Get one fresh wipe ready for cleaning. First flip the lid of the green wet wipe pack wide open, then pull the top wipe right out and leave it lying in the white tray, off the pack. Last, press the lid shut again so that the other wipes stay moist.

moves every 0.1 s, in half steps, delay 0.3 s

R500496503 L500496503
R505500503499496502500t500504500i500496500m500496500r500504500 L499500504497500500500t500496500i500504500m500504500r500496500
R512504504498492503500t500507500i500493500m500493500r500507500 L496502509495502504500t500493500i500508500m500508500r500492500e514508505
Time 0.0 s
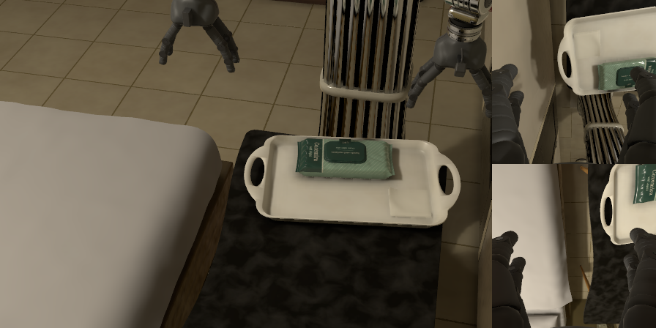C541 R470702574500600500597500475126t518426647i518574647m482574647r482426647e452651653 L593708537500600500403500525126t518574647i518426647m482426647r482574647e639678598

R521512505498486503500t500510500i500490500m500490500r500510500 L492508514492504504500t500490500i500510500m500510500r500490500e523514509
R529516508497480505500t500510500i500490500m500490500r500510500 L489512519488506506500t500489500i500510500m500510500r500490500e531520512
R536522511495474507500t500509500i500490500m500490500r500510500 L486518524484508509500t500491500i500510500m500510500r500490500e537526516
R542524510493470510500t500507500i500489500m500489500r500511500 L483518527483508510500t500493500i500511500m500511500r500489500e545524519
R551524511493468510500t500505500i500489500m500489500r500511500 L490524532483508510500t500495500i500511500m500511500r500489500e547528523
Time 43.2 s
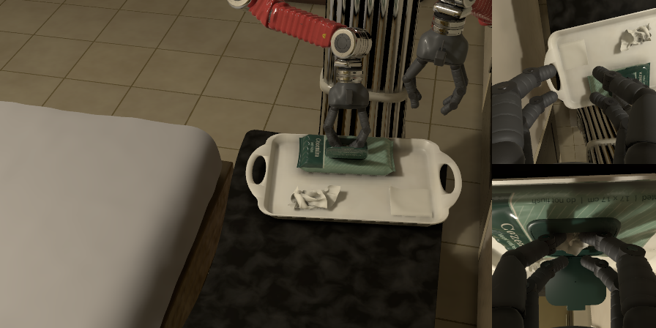C541 R550766576495587450599500489013t519484646i518514646m482516646r482484646e496712665 L586712543491598485406497534041t518529646i518471647m482471647r482529647e637693608

hold
hold
hold
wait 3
Rt500498500i500502500
hold
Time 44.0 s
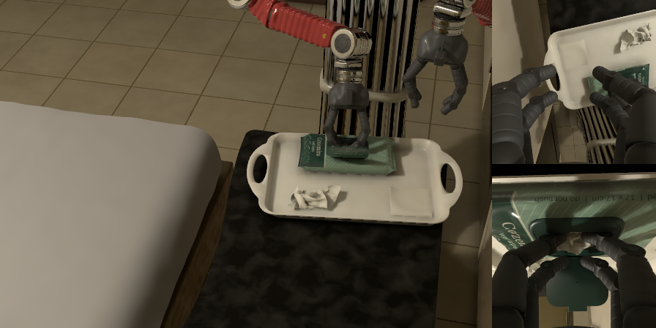C541 R550767577495587450599500489015t518484646i518516647m482516646r482484646e497712665 L586712543491598485406497534041t518529646i518471647m482471647r482529647e637693608

hold
hold
Rt500498501
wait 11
Ri500502500
Rt500498500
hold
hold
hold
Ri500502501
hold
Rt500499501
hold
hold
hold
Rt500499500
hold
hold
hold
hold
hold
hold
Rt500500501i500501500
hold
hold
Rt501499500
hold
hold
Rt500499500i500500501
hold
hold
hold
hold
hold
hold
hold
Ri500500499
hold
hold
hold
hold
Ri500500501
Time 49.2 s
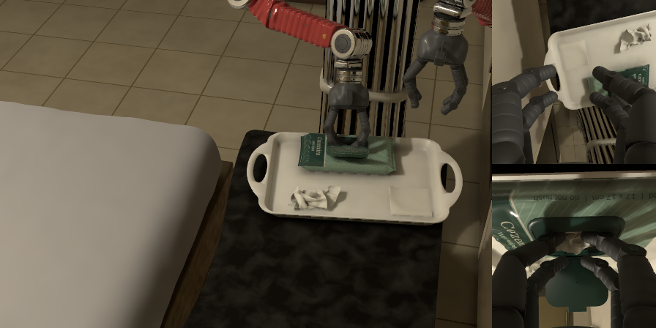C541 R550767577495587450599500489016t519484646i518516647m482516646r482484646e497712665 L586712543491598485406497534041t518529646i518471647m482471647r482529647e637693608

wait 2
Rt500500499
hold
Ri500501500
hold
Ri500498500m500498500r500501500
Rt500503499i500492498m500493498r500506498
Rt500507498i500487496m500488496r500511496
Rt500506498i500490496m500490496
Rt500502500i500497499m500497499r500503499
Rt500499501i500502501m500502501r500498501
Ri500503502m500503502r500497502
R500482500t500498501i500503502
R500464500m500502501
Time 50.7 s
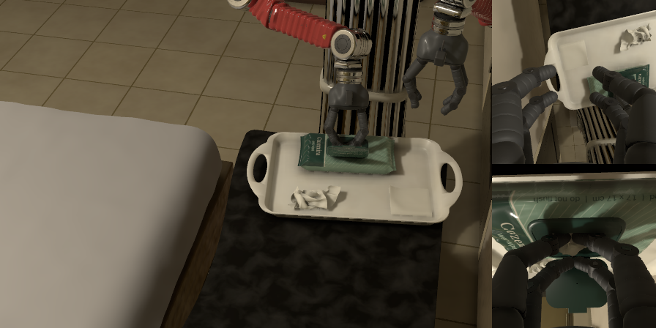C541 R550767577494587450599500489001t519489644i518506644m482507644r482493643e497712665 L586712543491598485406497534041t518529646i518471647m482471647r482529647e637693608

R500448500i500502501m500502501r500499501
R500444500t500497501i500507501m500507501r500494501
R501440491506500499500i500507501m500506501r500494501
R501432481511500498500r500495501
R503434468518500498500
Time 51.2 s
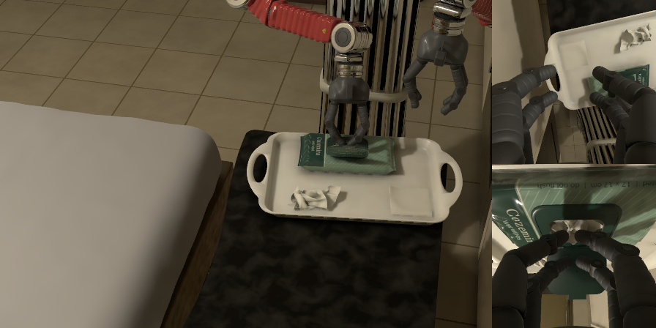C541 R550760577494587450599500489006t519487646i518509646m482510646r482490645e495711664 L586712543491598485406497534041t518529646i518471647m482471647r482529647e637693608

R501440457526500498500
R499458446528500498500
R495472433527500497500
R493486429527500497500
R493490427525500496500
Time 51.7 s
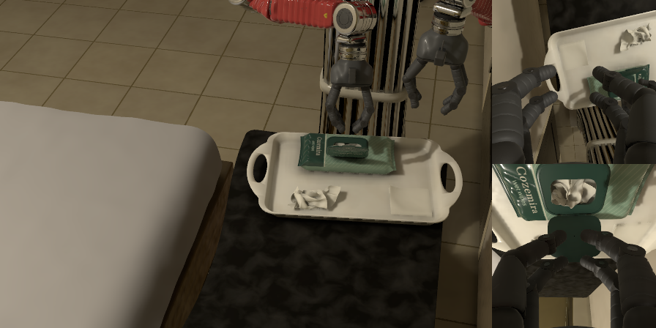C541 R550745570496593463599500489015t519484646i518516647m482516646r482484647e500702650 L586712543491598485406497534041t518529646i518471647m482471647r482529647e637693608

R493502437521500498500
R494516449517500500500
R495532465516500499500
R497542483511500498500
R496548502508502499500
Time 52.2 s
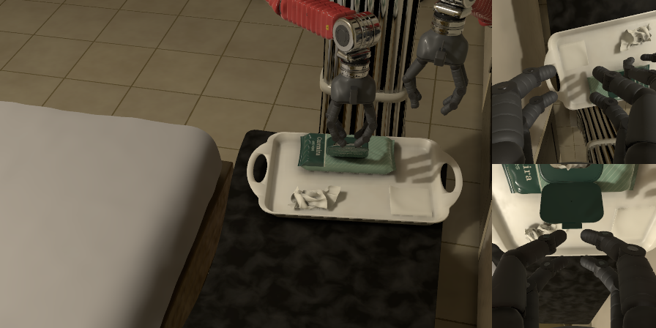C541 R549744553498599485599500489015t519484646i518516647m482516646r482484647e514686634 L586712543491598485406497534041t518529646i518471647m482471647r482529647e637693608

R499534509504502501500 L500496503
hold
hold
hold
R498498513
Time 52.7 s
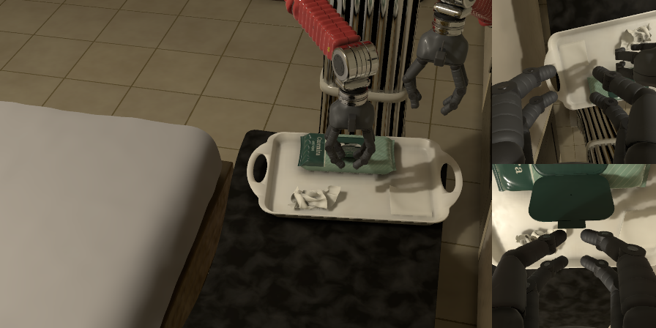C541 R548754550499600493599500489015t519484646i518516647m482516646r482484647e523681631 L586712543491598485406497534041t518529646i518471647m482471647r482529647e637693608

R498496523
R500490532
R503482531
R504482537494500501500
R505484542489500502500
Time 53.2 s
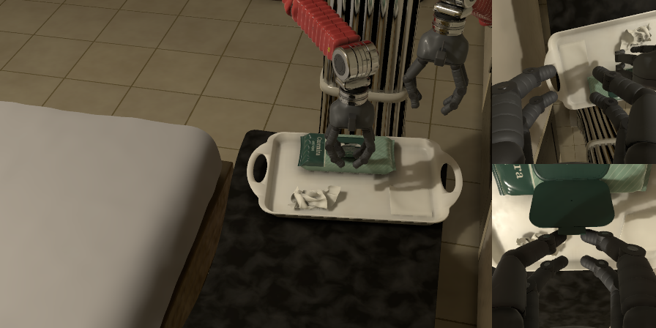C541 R548753553499600493599500489015t519484646i518516647m482516646r482484647e518685633 L586712543491598485406497534041t518529646i518471647m482471647r482529647e637693608

R505488549481500503500
R506490555473500503500e439552555
R508496562472500502500e442552562
R508502562472500502500
R507514563472500502500
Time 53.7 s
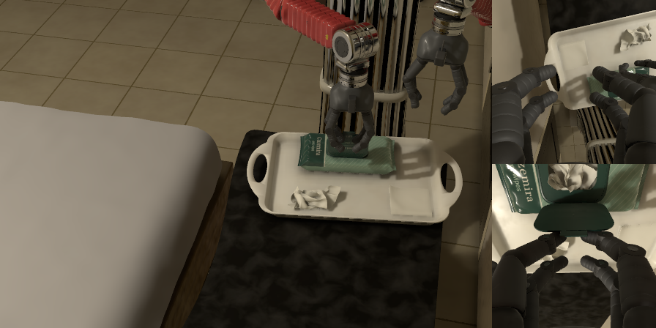C541 R549750563497598483599501489015t519484646i518516647m482516646r482484647e505697644 L586712543491598485406497534041t518529646i518471647m482471647r482529647e637693608

R508522559472500502500
R507532553473500503500
R507538546476500503500
R504538529486500502500
R503536517494500501500
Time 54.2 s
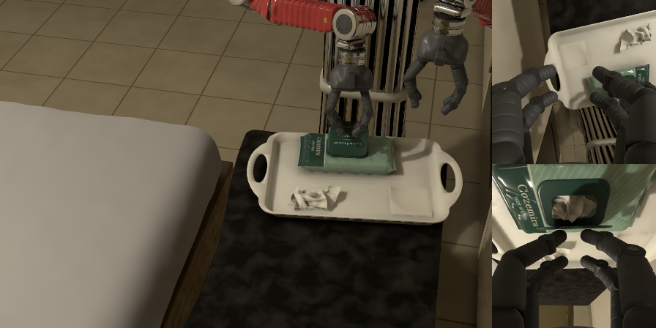C541 R551753577495591458599500488015t519484646i518516647m482516646r482484647e495709661 L586712543491598485406497534041t518529646i518471647m482471647r482529647e637693608

R500532507
R500526503
R500526503
R499530502
R498532503
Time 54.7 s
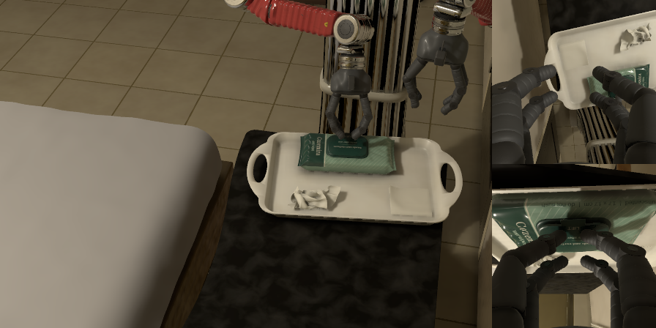C541 R552762583494586450599500488015t518485646i518515646m482516646r482484647e494712667 L586712543491598485406497534041t518529646i518471647m482471647r482529647e637693608

R498534503t500499501m500499500r500501500
Rt500503500i500496499m500494498r500507498
Rt501507498i500490497m500488495r500512495
Rt501510497i500486496m500485494r500516494
Rt501509497i500488496r500511495
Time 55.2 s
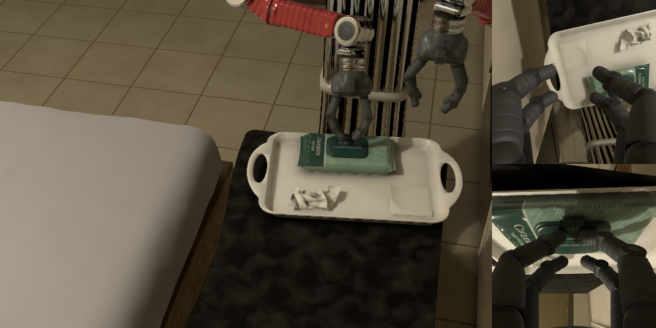C541 R552762582494586450599500488014t518484645i518514645m482515646r482485647e495712667 L586712544491598485406497534041t518529646i518471647m482471647r482529647e637693608

R502526504t502506499i500494498m500494498r500505498
R507504505t502503501i500500501m500497499r500502499
R505482506t502501502i500503502m500499500r500501500
R504462505t501494504i500513505m500510503r500490503
R499444504r500490503
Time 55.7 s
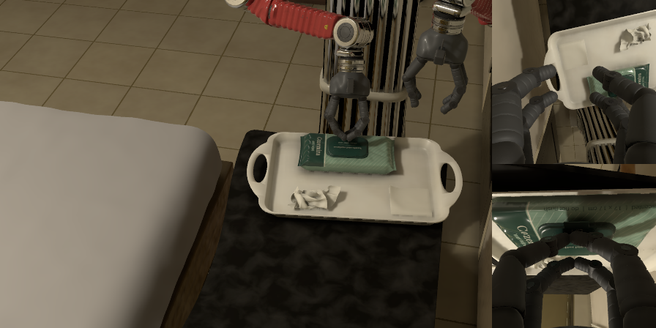C541 R551763582493586450599502488000t517489643i518503641m482506643r482494643e495712667 L586712544491598485406497534041t518529646i518471647m482471647r482529647e637693608

R499442509t500491502i500513503m500512503r500488503 L500496503
R497442515t500491500i500511501m500511501r500489501
R494446523t500489500i500512501m500511501r500488501
R488446531t500489500i500512500m500512500r500488500
R483446539t500489500i500512500m500512500r500488500
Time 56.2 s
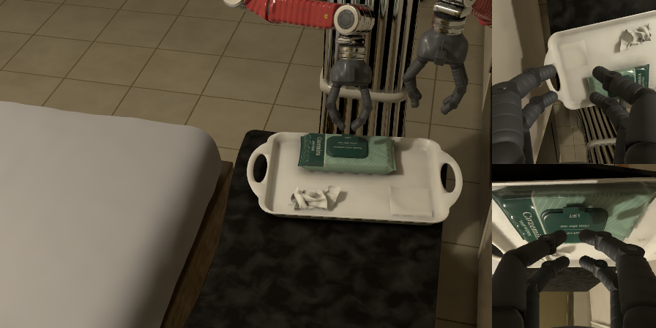C541 R551753584494587450599500488018t518482647i518517646m482517646r482483646e492711666 L586712543491598485406497534041t518529646i518471647m482471647r482529647e637693608

R481448545t500492500i500509500m500509500r500491500
R478448553i500506500m500506500
R476448559
R471450563
R471452563
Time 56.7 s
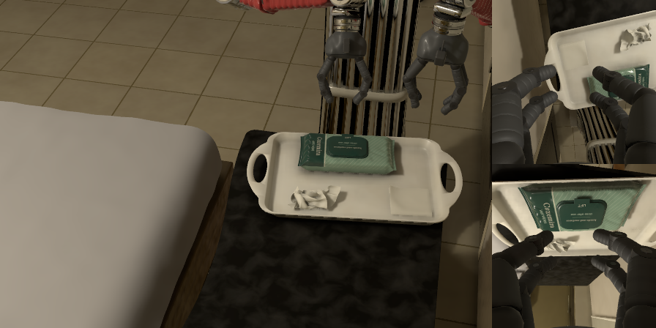C541 R548739593494587450599500488050t518467647i518532647m482532647r482467647e486710669 L586712543491598485406497534041t518529646i518471647m482471647r482529647e637693608

R482468543
hold
hold
hold
hold
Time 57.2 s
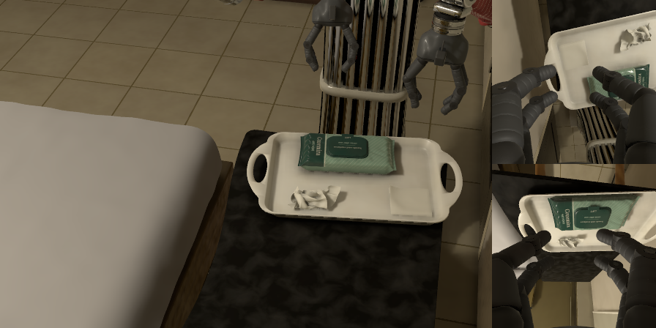C541 R542729607494587450599500488052t518466647i518534647m482534647r482466647e480709674 L586712543491598485406497534041t518529646i518471647m482471647r482529647e637693608

hold
hold
hold
hold
hold
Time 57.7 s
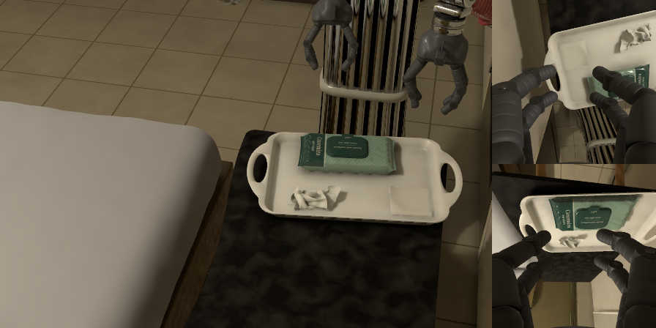C541 R542729606494587450599500488052t518466647i518534647m482534647r482466647e480709674 L586712543491598485406497534041t518529646i518471647m482471647r482529647e637693608

hold
hold
hold
hold
hold
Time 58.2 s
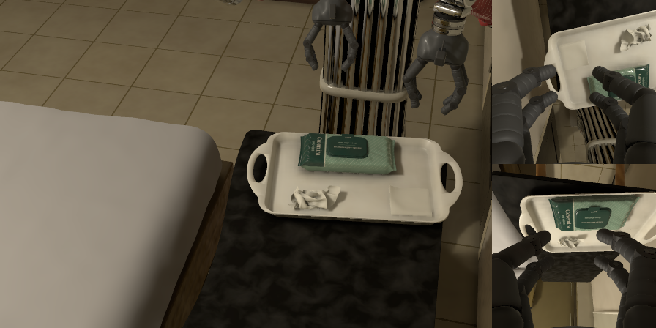C541 R542729606494587450599500488052t518466647i518534647m482534647r482466647e480709674 L586712543491598485406497534041t518529646i518471647m482471647r482529647e637693608

done
